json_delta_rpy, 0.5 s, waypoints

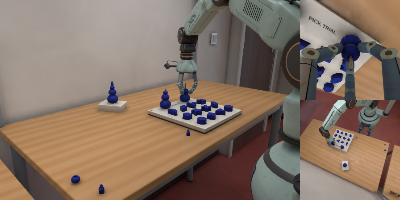R 544 -304 73, 0 0 -100, 5 -100 0, 29, tips 0 -22 146, 21 12 146, -18 11 147. Base. Camera -130 612 365, 67 -68 -29, -71 -70 0

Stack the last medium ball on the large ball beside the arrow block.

{"arm": {"position": {"x": 0.0, "y": 0.1, "z": 7.9}, "grip": 0.28, "thumb": {"thumb_x": 0.0, "thumb_y": -5.8, "thumb_z": 0.2}, "index": {"index_x": 3.9, "index_y": 2.3, "index_z": 0.1}, "middle": {"middle_x": -5.7, "middle_y": 3.1, "middle_z": 0.2}}, "base": {"forward": 0.2, "left": 0.0, "turn_left": 0.0}}
